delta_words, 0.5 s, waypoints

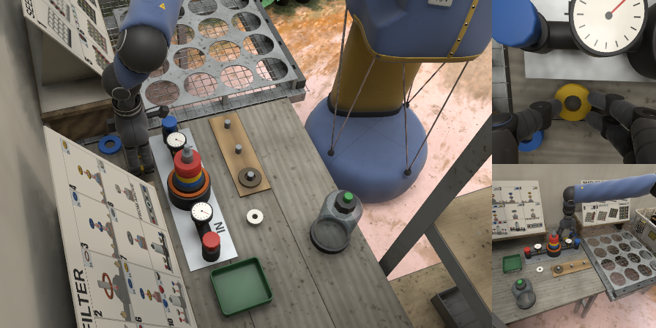R -195 951 658, 1 100 1, 32 0 -95, 32, tips 0 -27 176, 15 27 177, -15 27 178. Base. Camera 981, 6 82 56, 100 -7 0

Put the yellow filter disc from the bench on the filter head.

R up 17 close 15t500508497i500494499m500493498 B500500500
